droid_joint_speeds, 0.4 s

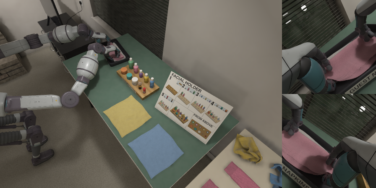R joints 100 20 -49 72 26 -67 36, 1039 -87 39, 23 1 -97, 97 4 23, 31, tips 22 32 153, 30 84 154, 6 84 154. L joints 109 25 -63 64 51 -52 21, 1063 102 40, 21 -6 -97, -93 29 -22, 31, tips 21 -32 153, 30 -84 155, 6 -84 154. Torso joints 279. Base. Camera 508 -1185 1054, 36 48 -80, 79 -61 -1

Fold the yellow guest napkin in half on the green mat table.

[0.00, 0.01, 0.00, 0.02, 0.00, -0.01, 0.00, 0.74, 0.000, 0.000, 0.000, 0.000, 0.000, 0.000, 0.000, 0.000, 0.000, 0.00, 0.01, 0.00, 0.02, -0.01, -0.01, 0.01, 0.74, 0.000, 0.000, 0.000, 0.000, 0.000, 0.000, 0.000, 0.000, 0.000, 0.000, 0.000, 0.000, 0.000]
